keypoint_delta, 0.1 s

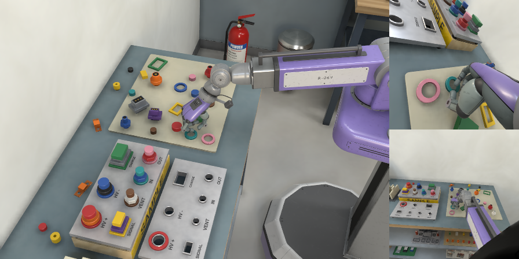R 12 1066 1012, 7 100 4, -90 8 -42, 0, tips 18 34 104, 18 62 104, 6 36 86, -9 31 78, -18 32 70. Base. Camera 1086, 1 72 69, 100 -1 0

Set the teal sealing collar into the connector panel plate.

R500508499496500498504500502t500500500i500500500m500500500r500500499l501500501 B500500500
